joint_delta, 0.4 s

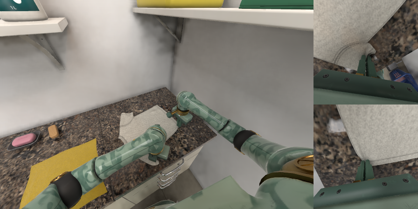R joints 32 38 -30 99 93 -130 -31, 448 -295 428, 1 0 -100, 95 31 1, 2. L joints 48 -3 -77 96 82 -126 91, 322 -98 429, 10 -7 -99, -63 -77 -1, 4. Torso joints 381. Base. Head -20 43. Camera 128 -28 966, 69 -25 -68, -34 -94 0

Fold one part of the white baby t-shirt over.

R555495459460569441557499 L539512534512587484409499 B500500500
